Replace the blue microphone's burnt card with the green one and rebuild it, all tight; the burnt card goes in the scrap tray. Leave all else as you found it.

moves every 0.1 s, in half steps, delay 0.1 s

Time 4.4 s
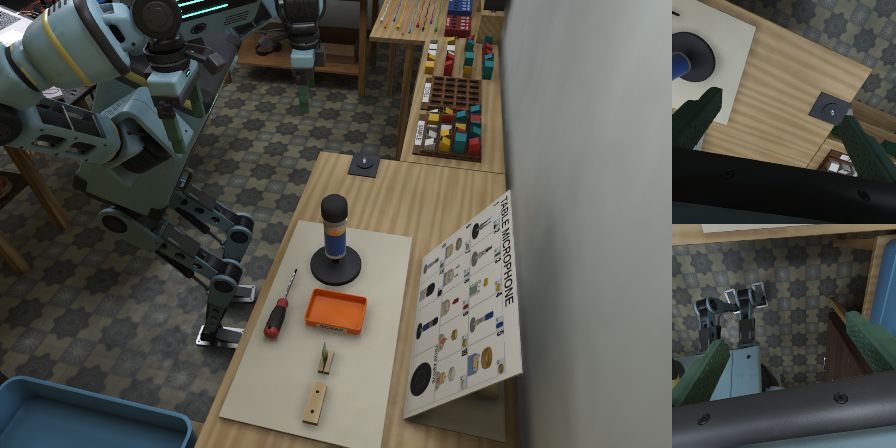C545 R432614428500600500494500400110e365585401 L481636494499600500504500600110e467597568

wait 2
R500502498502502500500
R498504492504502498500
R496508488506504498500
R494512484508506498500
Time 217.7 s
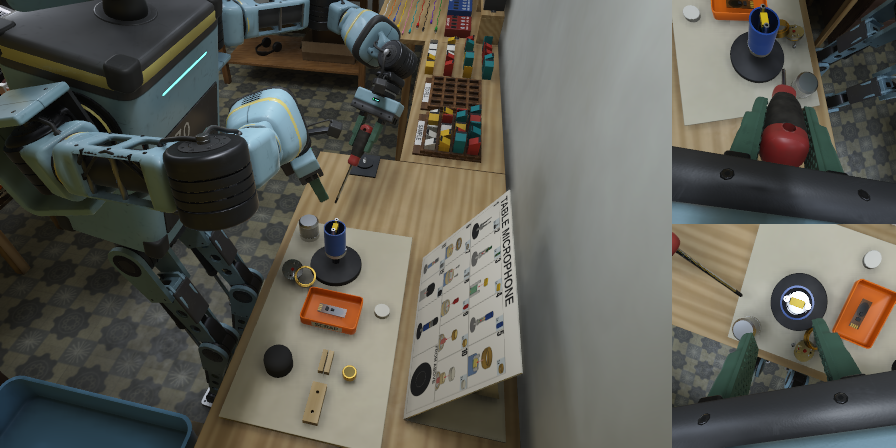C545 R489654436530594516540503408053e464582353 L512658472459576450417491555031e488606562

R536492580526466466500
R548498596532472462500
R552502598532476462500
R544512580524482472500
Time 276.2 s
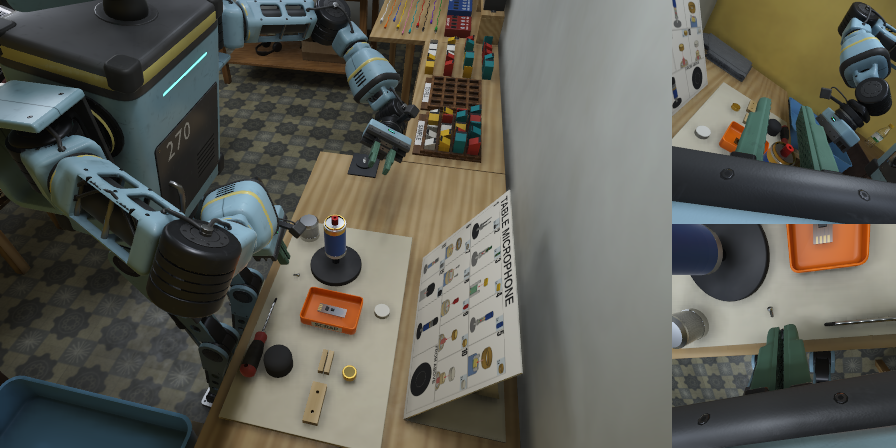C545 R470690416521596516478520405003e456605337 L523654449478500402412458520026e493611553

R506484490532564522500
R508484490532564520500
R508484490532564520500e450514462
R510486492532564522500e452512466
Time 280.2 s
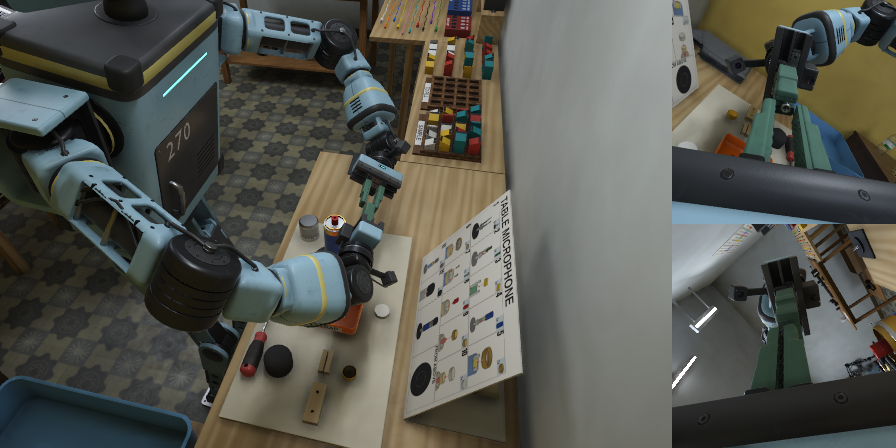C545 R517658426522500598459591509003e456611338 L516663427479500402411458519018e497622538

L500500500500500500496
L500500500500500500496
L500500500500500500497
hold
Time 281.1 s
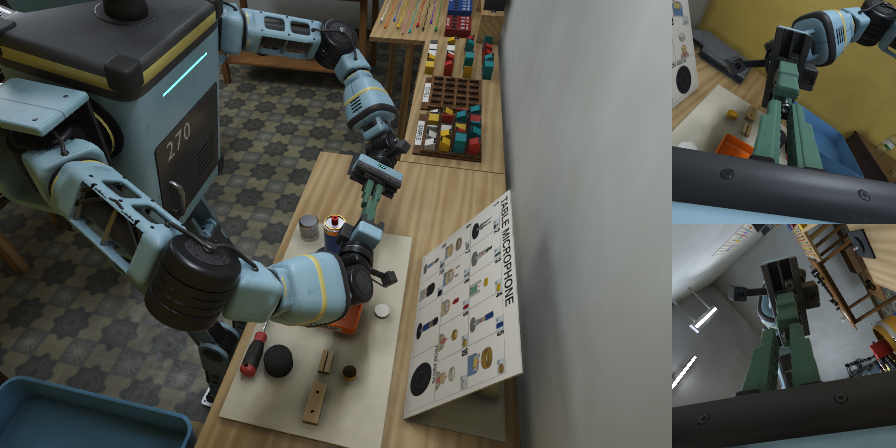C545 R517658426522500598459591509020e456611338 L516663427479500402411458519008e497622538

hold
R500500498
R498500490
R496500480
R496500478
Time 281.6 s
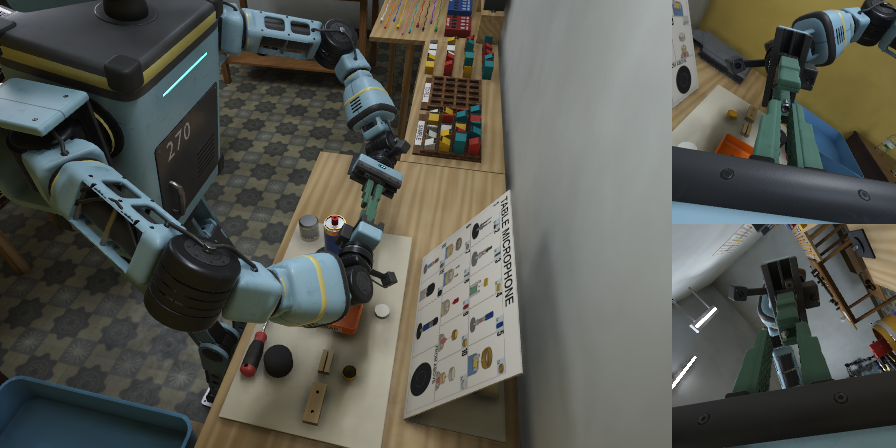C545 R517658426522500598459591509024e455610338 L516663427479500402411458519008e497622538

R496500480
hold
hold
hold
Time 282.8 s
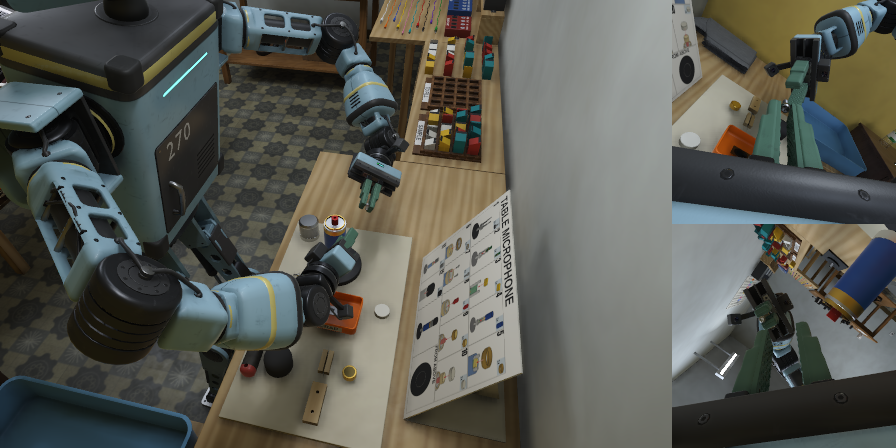C545 R504664410538520590432573513024e442604324 L514664427478512403410459516008e498618539

R432540478482538562500 L474512510556504484500e516372474
R432540478482536562500 L474512510556504484500
R432538480484536562500 L476512512554504484500
R436536484484532554500 L480510512548502486500
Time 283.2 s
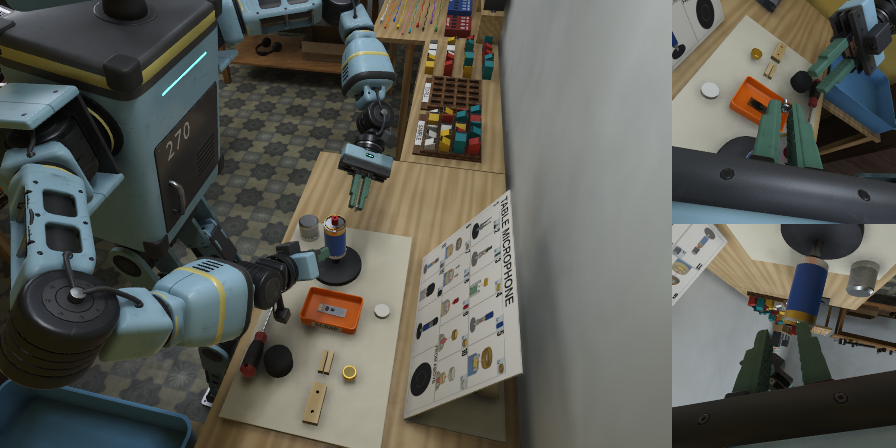C545 R487674405544555571410531531024e423604314 L508666430480556420405467501008e501586531

R448530486486526544500 L482506512542502488500
R456528488488524540503 L484506512540504490500e480412422
R460530496490520532500 L486506512538504492500e480436438
R462534506492514522500 L486506512536502490500e482454450
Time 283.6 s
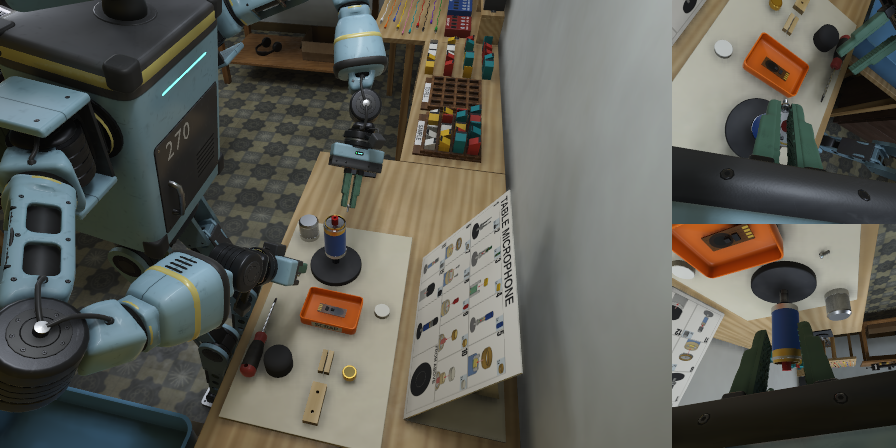C545 R478680403537572559411509544027e418609312 L506667433484577438403475495008e499570518

R464536512496508516500 L486504514534502490500e482462452
R468536514498506510500 L486504514538502490500e476458442
R474536518 L484504516546502488500e468456424
R482530518 L482504520552502484500e458456408
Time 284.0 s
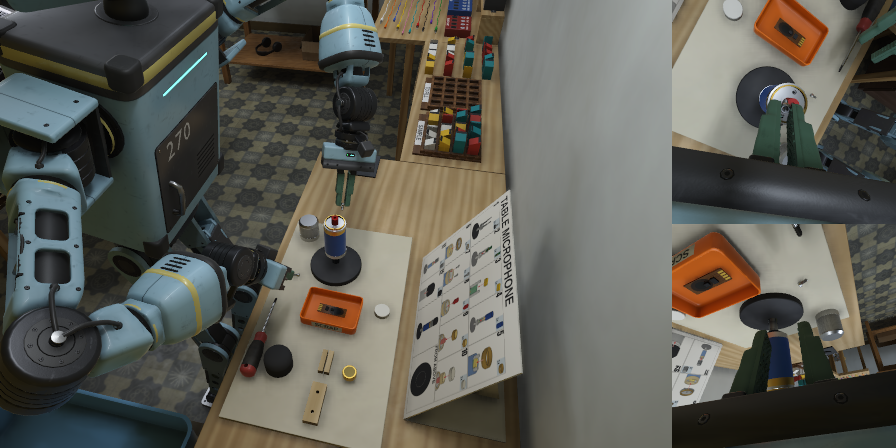C545 R470688405533577554413501550027e418614313 L502668436489592462402485491008e494560507

R492516510 L484504522556502482500e452464400
L486506518548502486500e458482410
L490516510528500492500e482504446
L494520506510500498500
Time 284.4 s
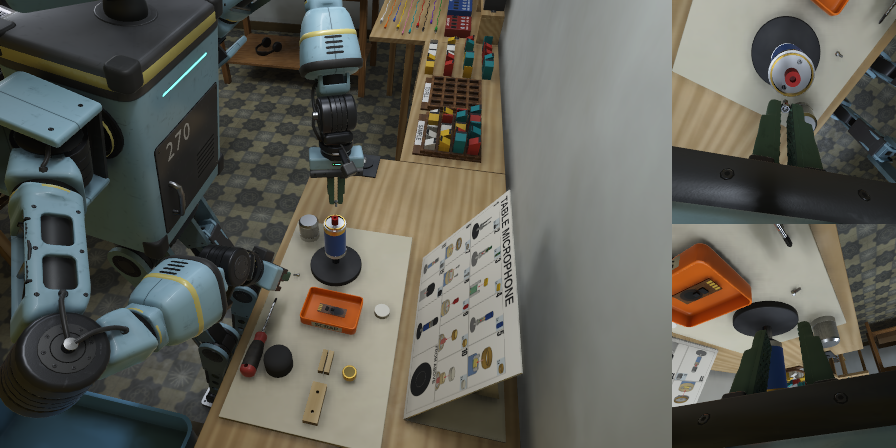C545 R469690407533577555413501550027e419618314 L499669439500600498401499490008e485553487

L496514502
R500498500 L500502500
hold
hold
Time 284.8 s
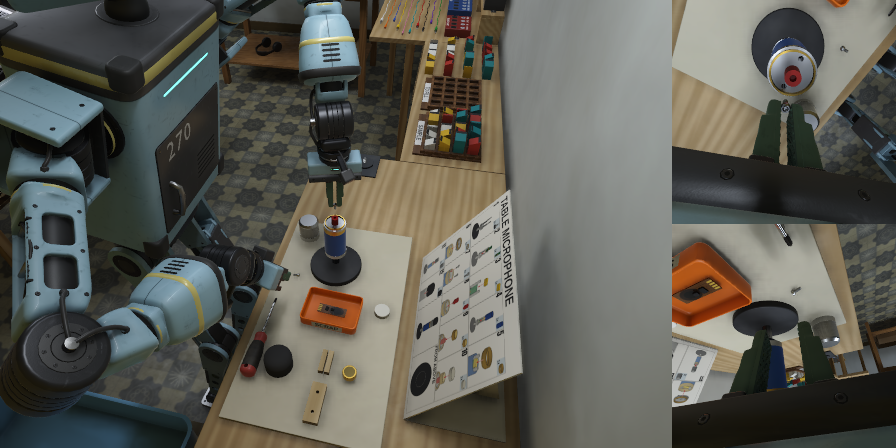C545 R469691407533577555413501550027e419618314 L499671440500600500401500490008e485555485

hold
L502510496
L506520494
L506522494e510518496
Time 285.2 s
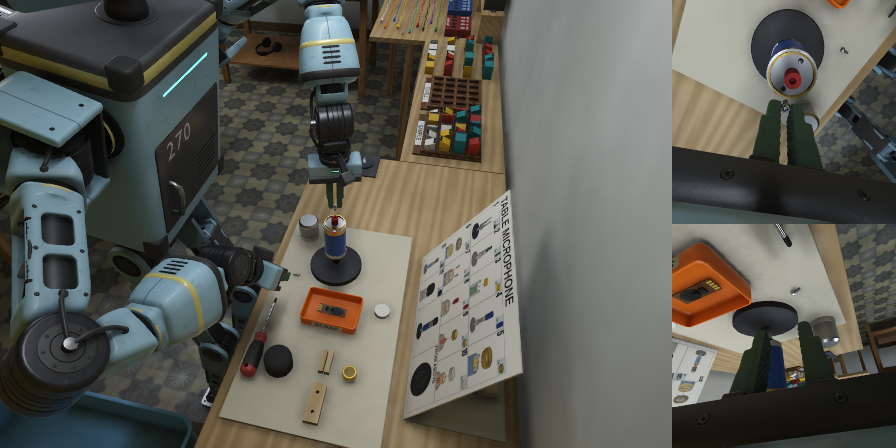C545 R469691407533577555413501550027e419618314 L499674439499600500401499490008e486557484

L504516496e510516500
L500514498e508514500
L500514498e508514498
Le504506500
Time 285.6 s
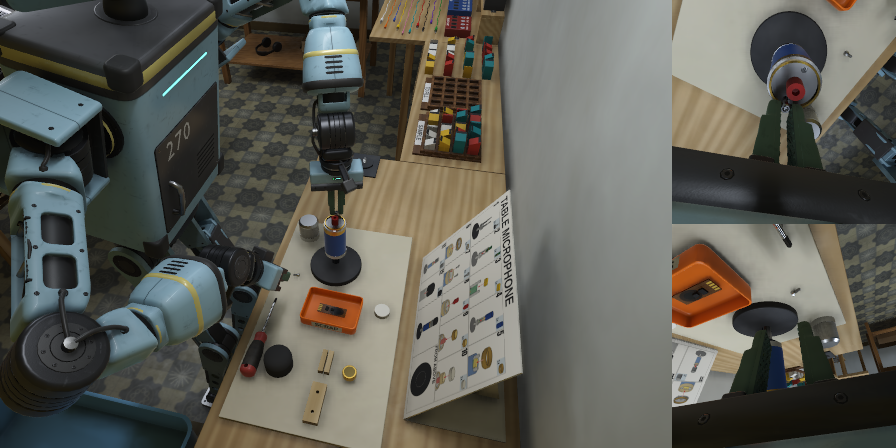C545 R469691407533577555413501550027e419618314 L500677439500600500401499490008e488560484

L500502500
hold
hold
hold
hold
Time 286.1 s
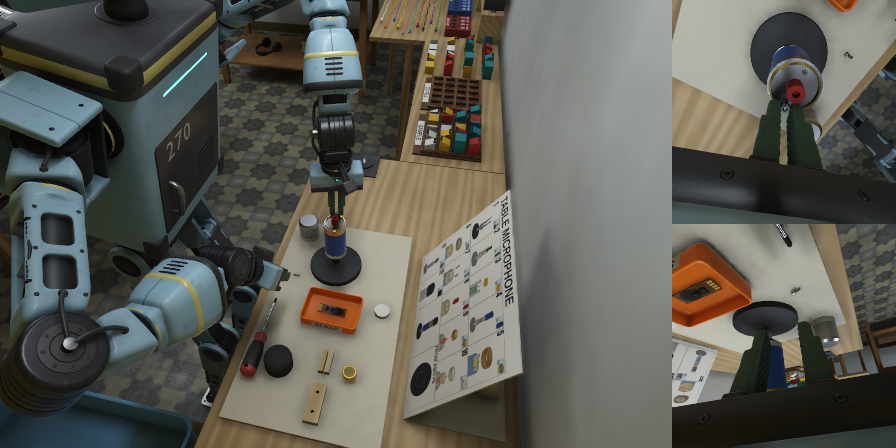C545 R469691407533577555413501550027e419618314 L500677439500600500401499490008e488560484

L500502502e506506506
Le508508508
L500504500e508508508
L500506498e508510506
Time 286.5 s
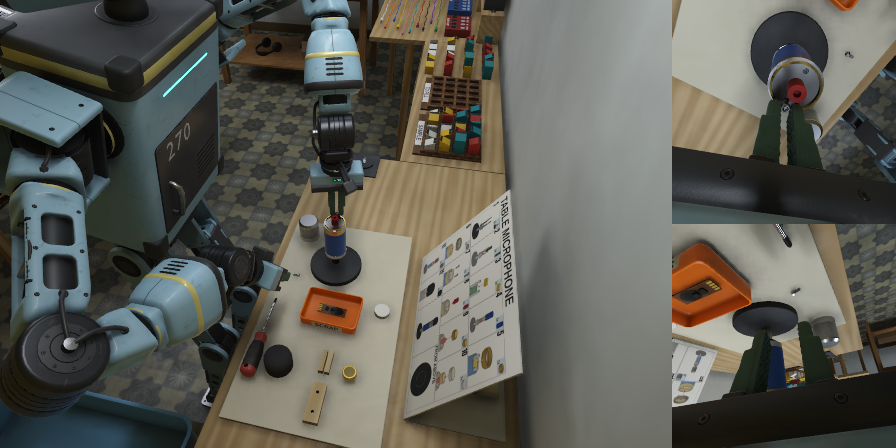C545 R469691407533577555413501550027e419618314 L500678439500600500401500490008e489561485

L498506500e508510508
L500506500e508510508
Le508510508
L500504500
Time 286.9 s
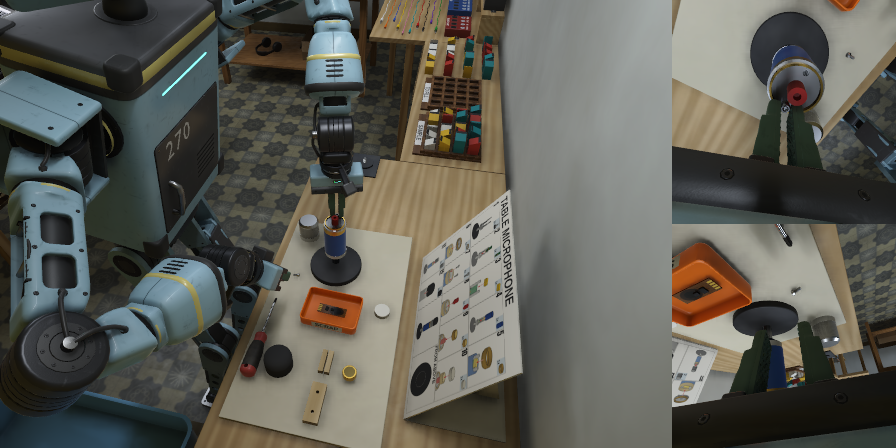C545 R469691407533577555413501550027e419618314 L499679439499600500401499490008e491563486

L500500500
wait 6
L498500500
hold
Le506508506
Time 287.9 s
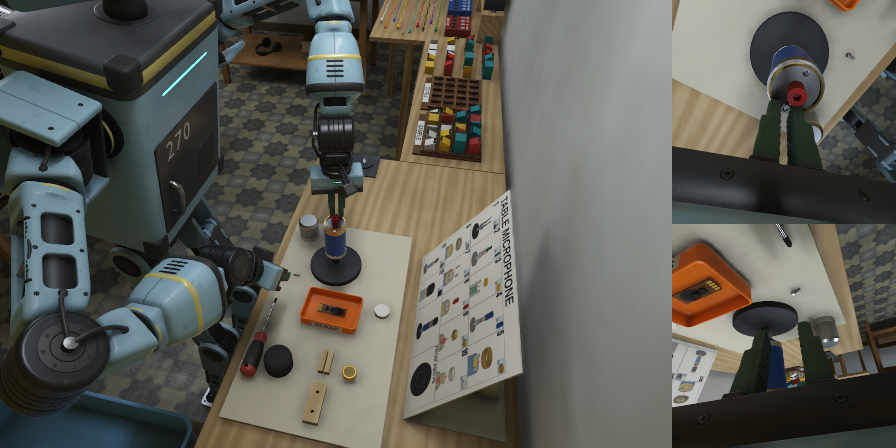C545 R469691407533577555413501550027e419618314 L499679439499600500401499490008e491564487

L500502500e510510514
L500504502e508510510
L500500500e498498496
hold
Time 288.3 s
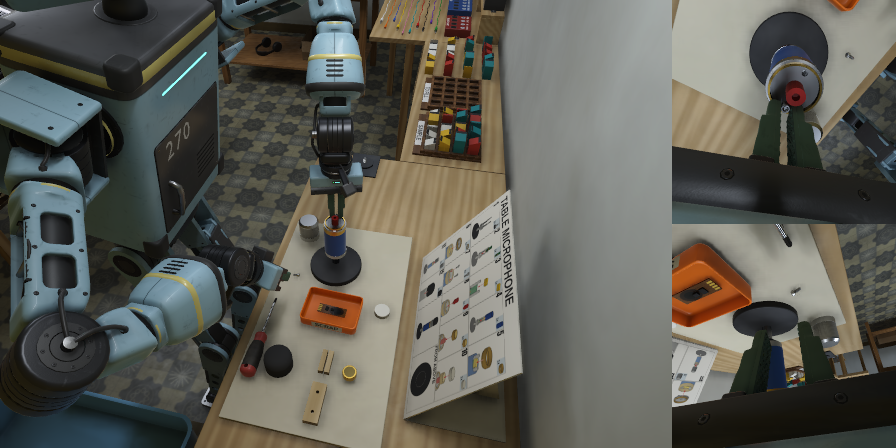C545 R469691407533577555413501550027e419618314 L499679439499600500401499490008e492565488

hold
hold
hold
hold
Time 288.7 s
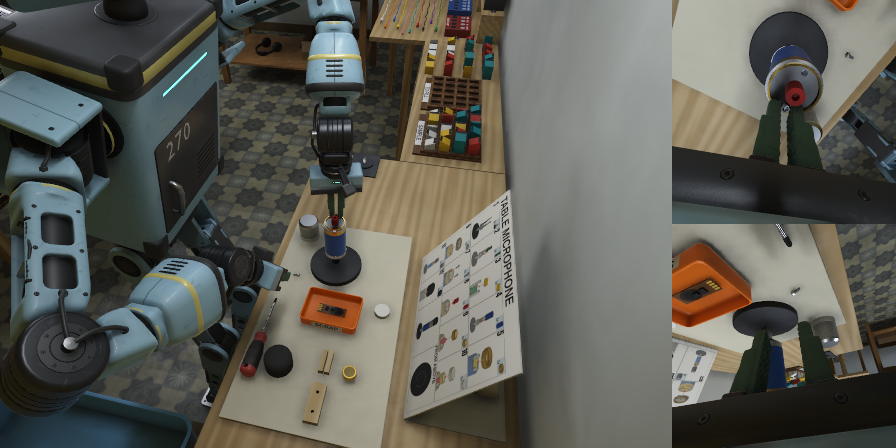C545 R469691407533577555413501550027e419618314 L499679439499600500401499490008e492564488

L500500502
Le506506510
L502502500500500498500
L502502500e508510510
Le510512514
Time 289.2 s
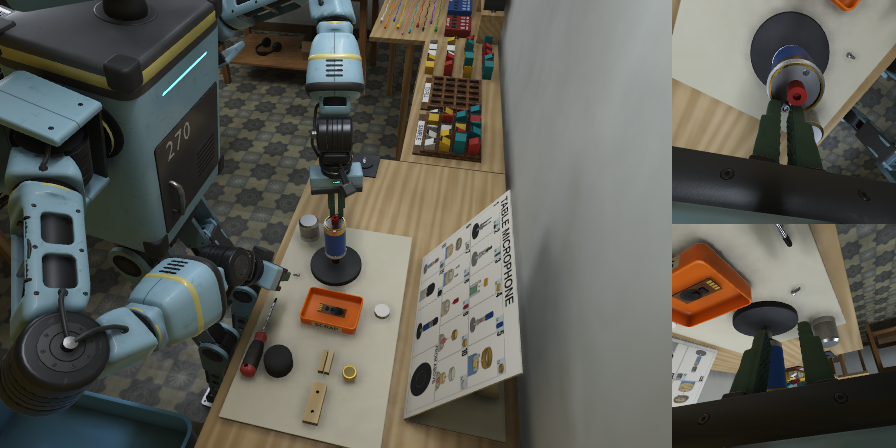C545 R469691407533577555413501550027e419618314 L499679439500600500401500490008e493566490

hold
Le506508508
Le510512514
L502500500
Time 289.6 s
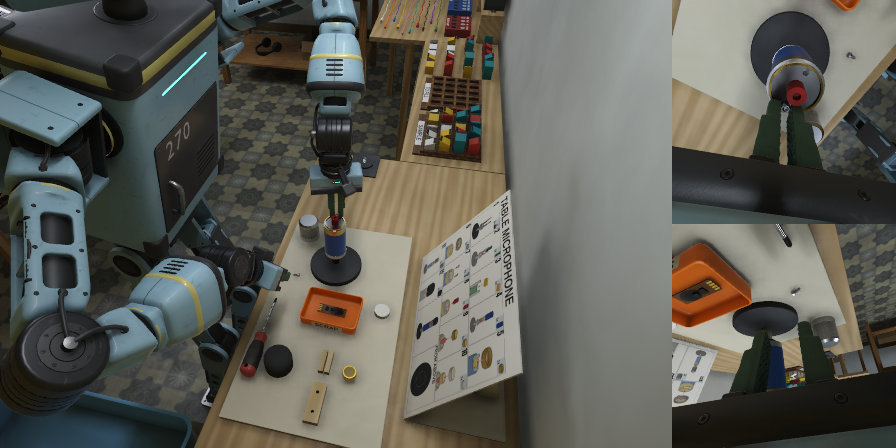C545 R468691407533577555413501550027e419618314 L499679439500600500400500490008e495568492

Le508510512
hold
Le506510510
hold
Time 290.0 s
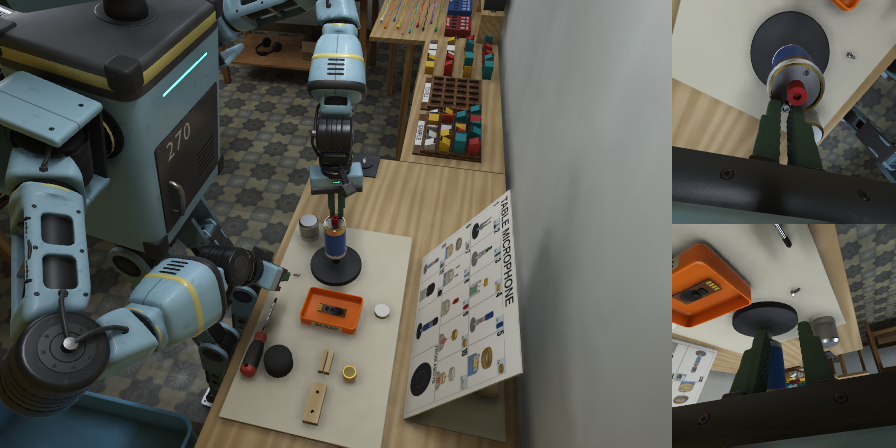C545 R469690407533577555413502550027e419618314 L499679439500600500400500490008e496570494

hold
hold
hold
Le504506506
L500500500
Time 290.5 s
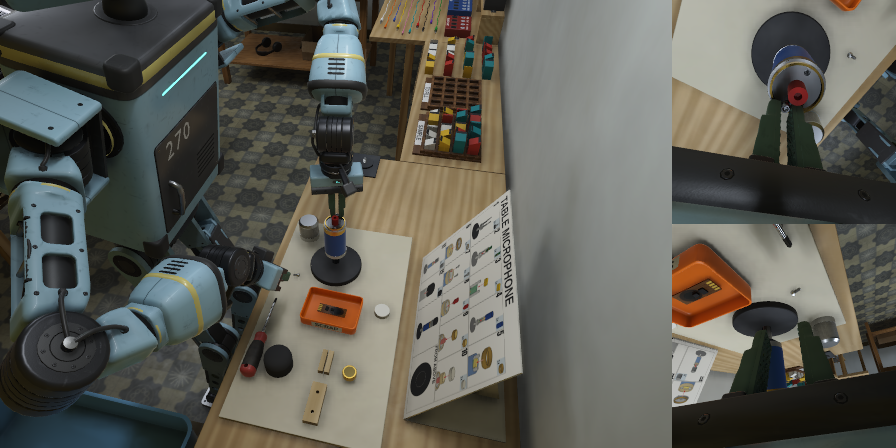C545 R469691407533577555413501550027e419618314 L499679439500600500400500490008e497571495

L500498500e506510510
Le508514514
hold
hold
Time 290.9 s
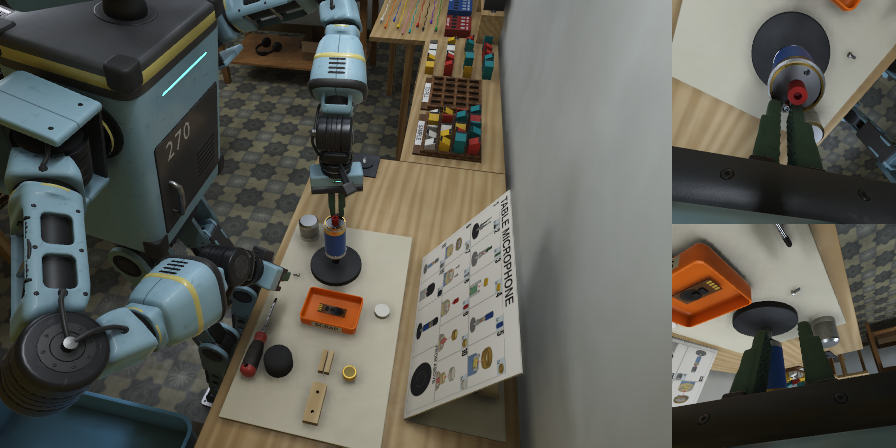C545 R469691407533577555413501550027e419618314 L499679439500600500400500490008e498573497

L500500498
hold
hold
hold
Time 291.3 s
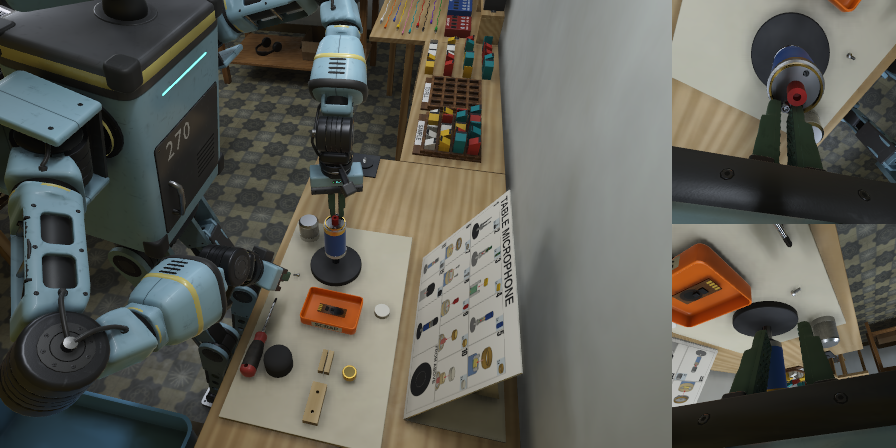C545 R469691407533577555413501550027e419618314 L499679439500600500400500490008e498573497

L498500500e504508506
Le504508506
hold
hold
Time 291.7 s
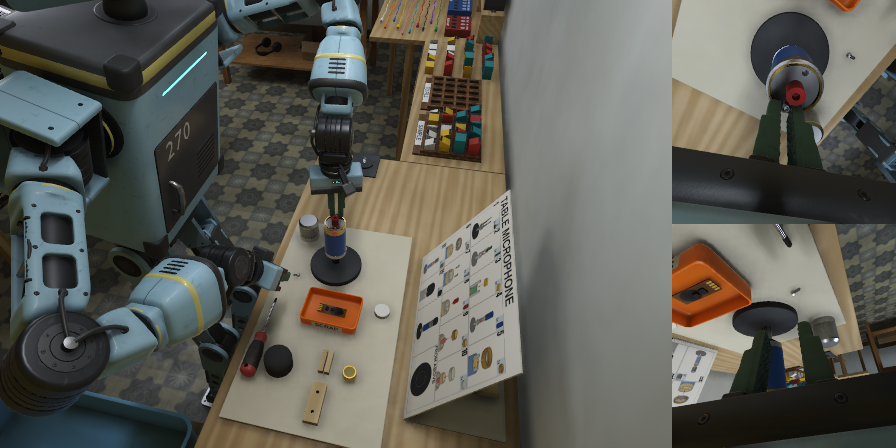C545 R469691407533577555413501550027e419618314 L499679439500600500400500490008e499574498

hold
L500502498e504510506
L500504500e508516510
Le508516512
L500500500e500498500
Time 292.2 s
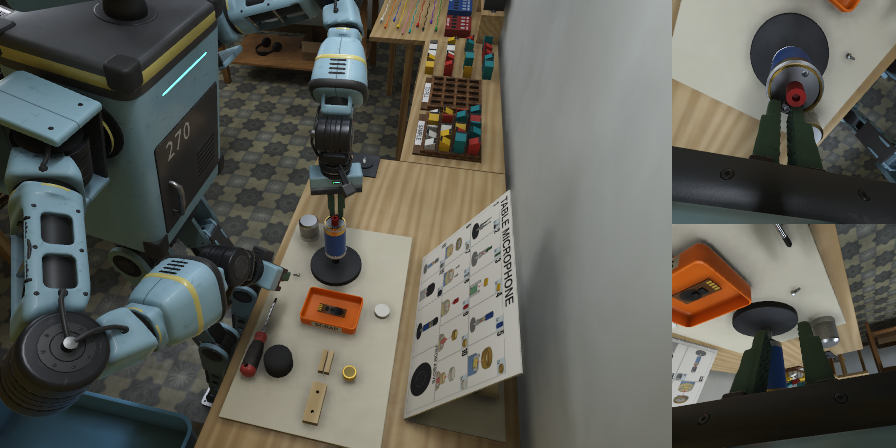C545 R468691407532577555413501550027e419618314 L499679439500600500400500490008e500576500

hold
hold
hold
hold
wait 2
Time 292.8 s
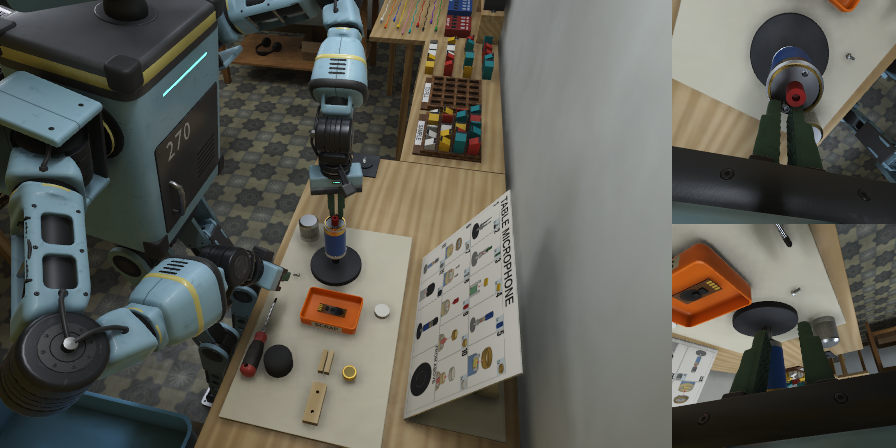C545 R469691407533577555413501550027e419618314 L499679439500600500400500490008e499575499

hold
L500502500
hold
L500504500
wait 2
L502502500
hold
L498502498
hold
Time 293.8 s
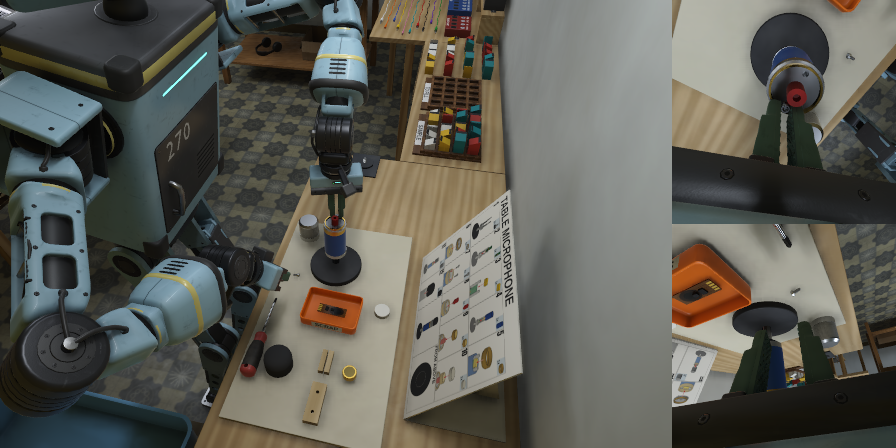C545 R468691407533577555413501550027e419618314 L499679439500600500400500490008e499575499

L498502502
hold
hold
L500502504
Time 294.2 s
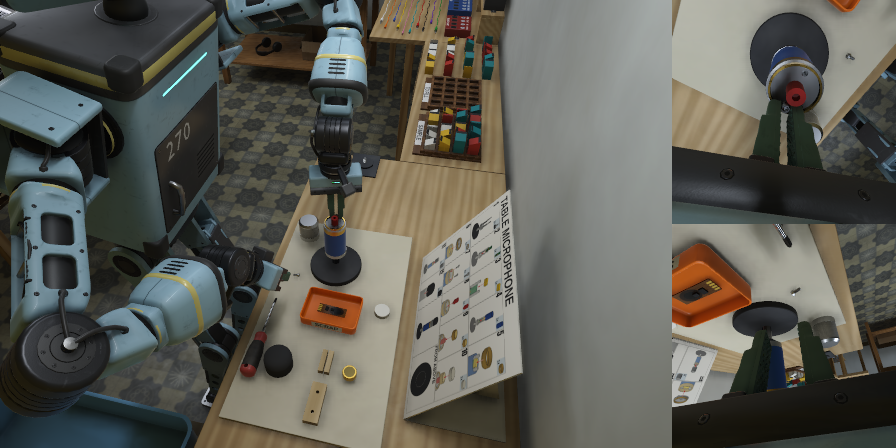C545 R469691407533577555413501550027e419618314 L499679439500600500400500490008e499575499

L502502502
L504502500
hold
L500502500
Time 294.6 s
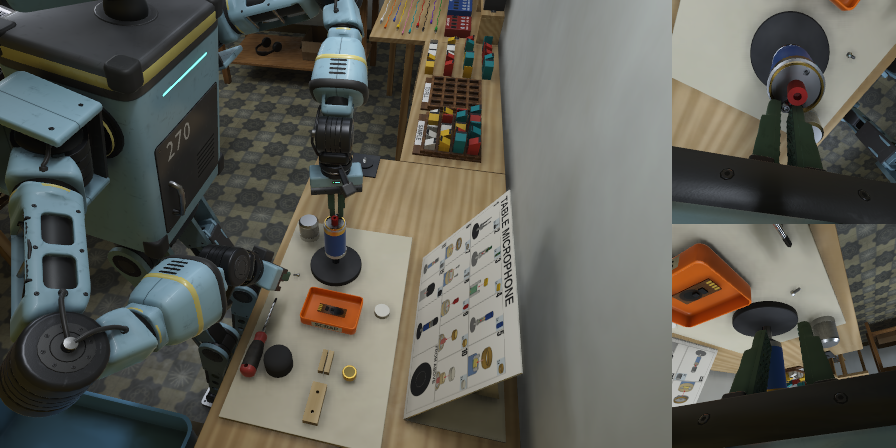C545 R469691407533577555413501550027e419618314 L499679439500600500400500490008e499575499

hold
L500504500
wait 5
L500502500
hold
hold
hold
L498502496
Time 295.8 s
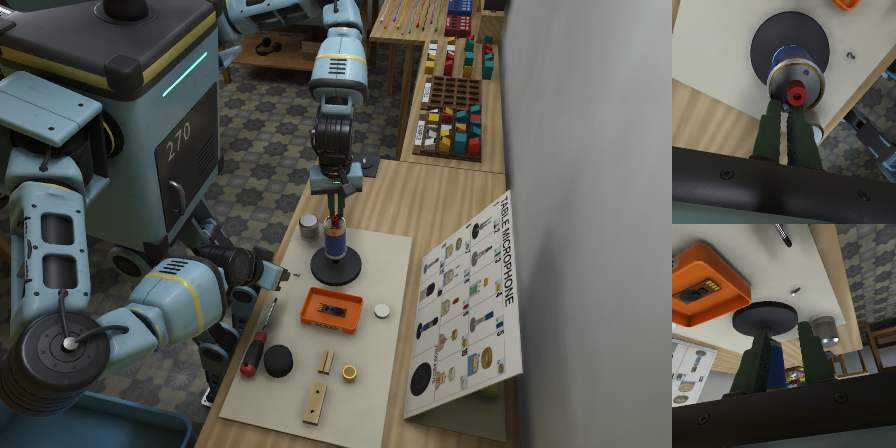C545 R469691407533577555413501550027e419618314 L499679439500600500400500490008e499575499

L498502494
L496502494
L496502496
hold
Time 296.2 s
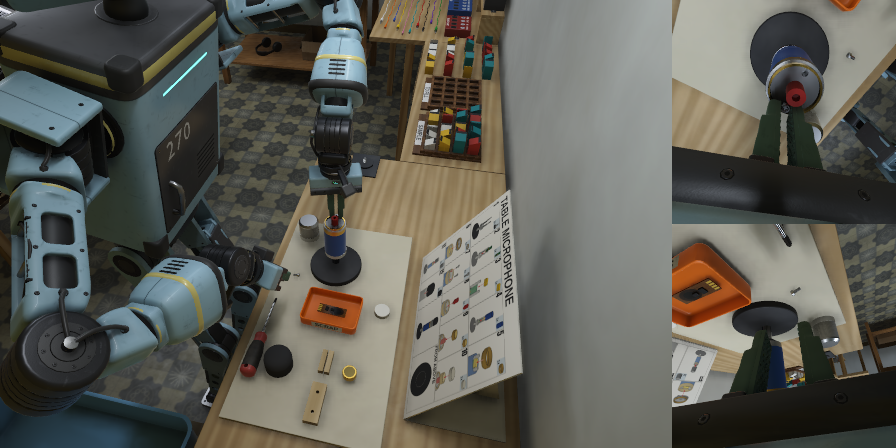C545 R469691407533577555413501550027e419618314 L499679439500600500400500490008e499575498

hold
L496502500
hold
L498502500
L500502502
hold
L502502500
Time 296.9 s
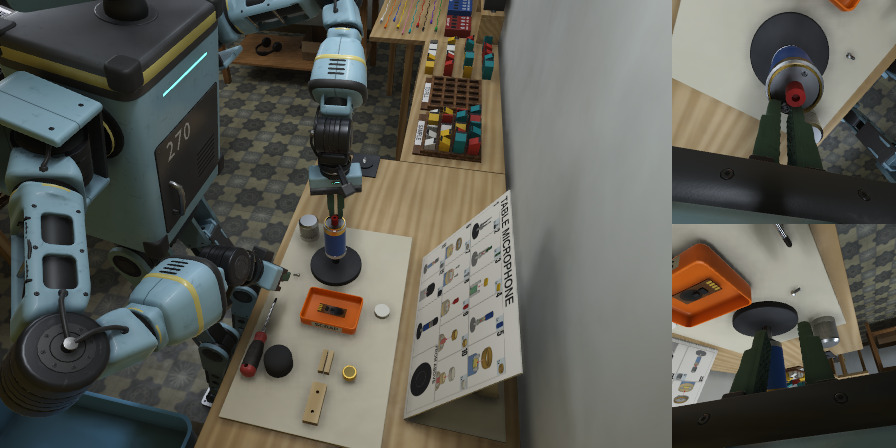C545 R469691407533577555413501550027e419618314 L499679439500600500400500490008e499575499

L504502498
hold
L504502498
hold
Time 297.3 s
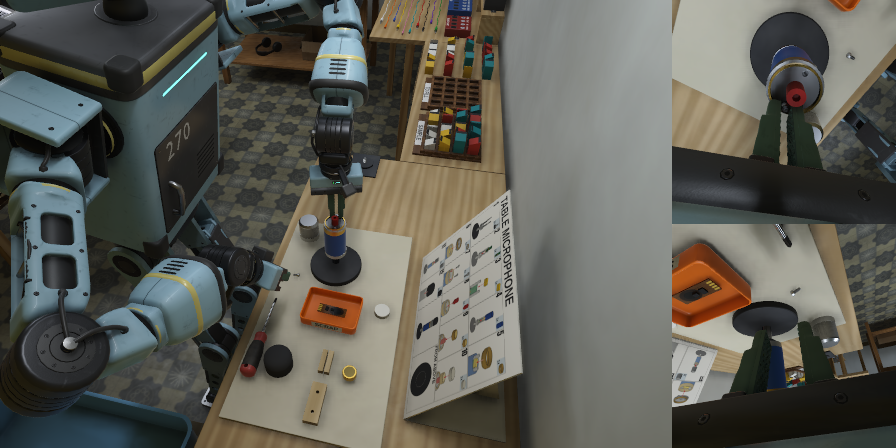C545 R468691407533577555413501550027e419618314 L499679439500600500400500490008e500576499

L504502496
L502502494
hold
L500502496
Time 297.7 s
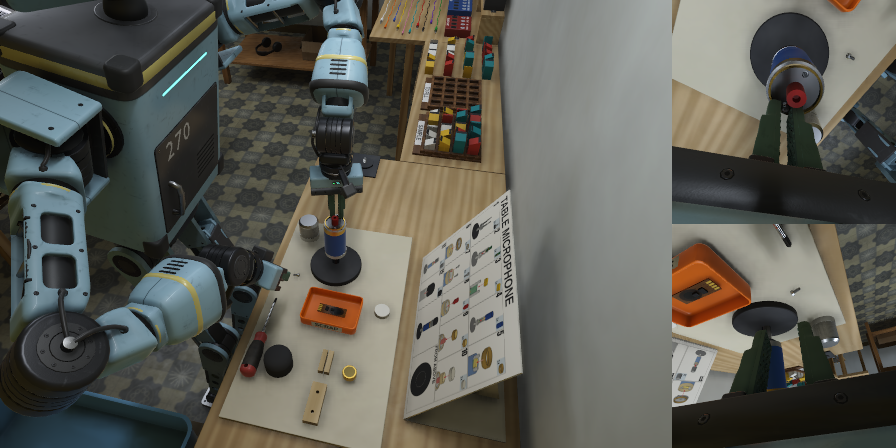C545 R469691407533577555413501550027e419618314 L499679438499600500400499490008e499576498

L498502498
L498502500
hold
L500500502
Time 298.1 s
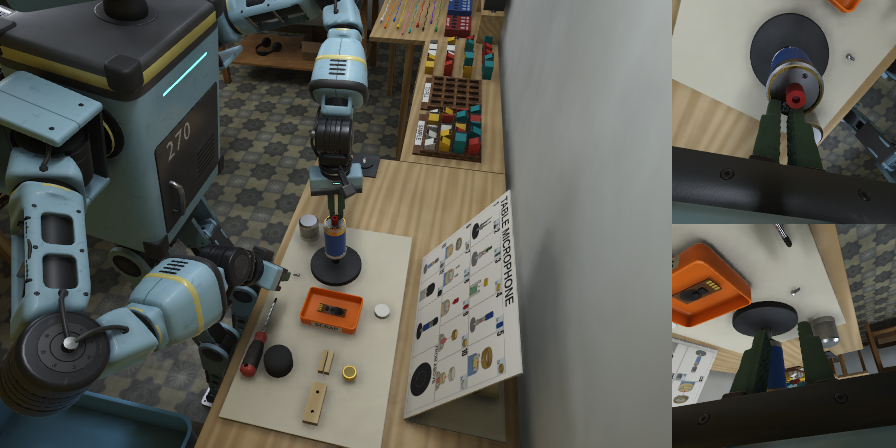C545 R469691407533577555413501550027e419618314 L499679438500600500400500490008e499576498

L498502502
hold
L502502500500502500500
L500502502500504500500
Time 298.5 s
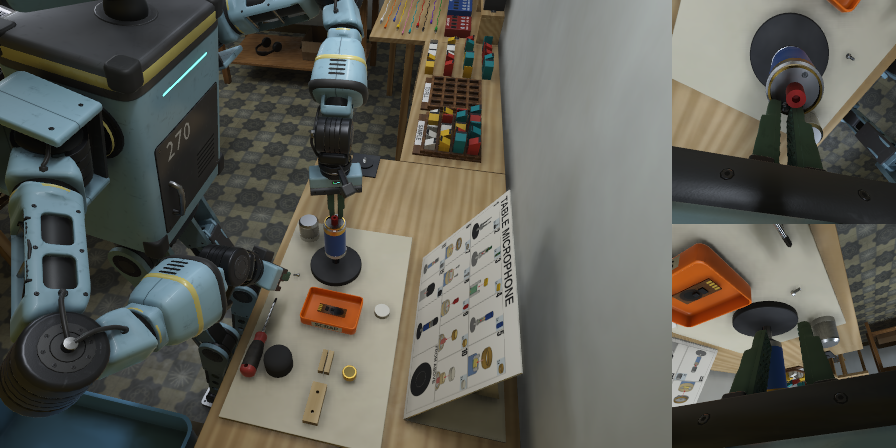C545 R469691407533577555413501550027e419618314 L499679439500600500400500490008e499575499

L500502502500500500500
L502502500500494500500
L502502500500492500500
L500502500500498500500
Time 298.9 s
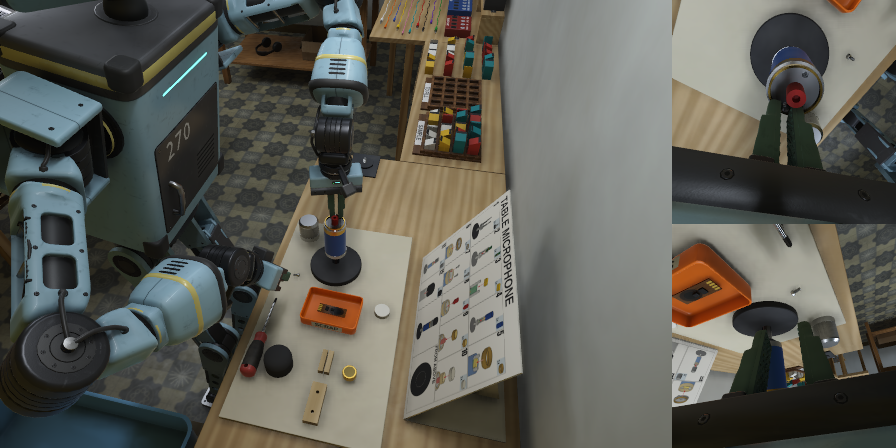C545 R469691407533577555413501550027e419618314 L499679439500600500401500489008e499575499

L500502500500504500500
L500502500500508500500
L500502498500504500500
L498502500502496500500
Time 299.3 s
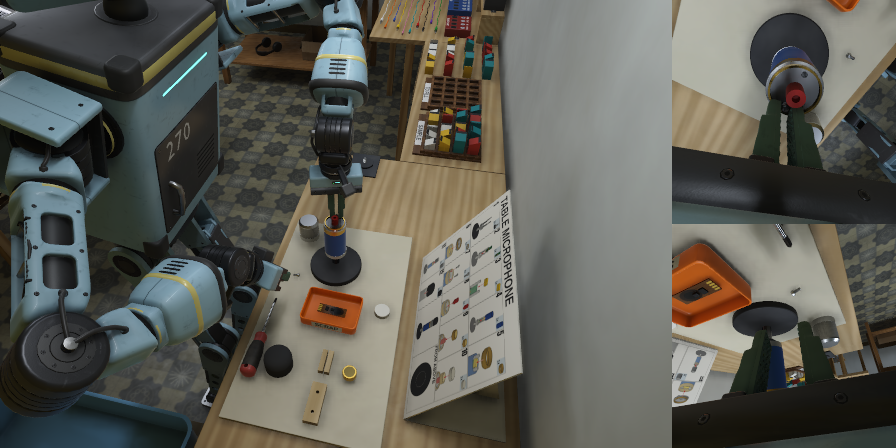C545 R469691407533577555413501550027e419618314 L499679439500600500400500492008e500576499

L498502500500492500500
L500502500
L500502500500502500500
L500502500500508500500
